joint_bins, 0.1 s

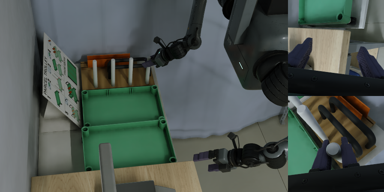R joints -2 71 -76 111 51 -50 -104, 307 -455 138, 63 -37 -68, -51 -86 0, 24. L joints -64 -1 11 130 -34 -16 99, 191 190 186, 66 -36 -66, -69 8 -72, 94. Torso joints 589. Base. Camera 647 996 1519, -16 -66 -74, -98 17 6

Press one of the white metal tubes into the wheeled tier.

128 128 128 128 128 128 128 0 128 128 128 128 128 128 128 255 128 128 128 128
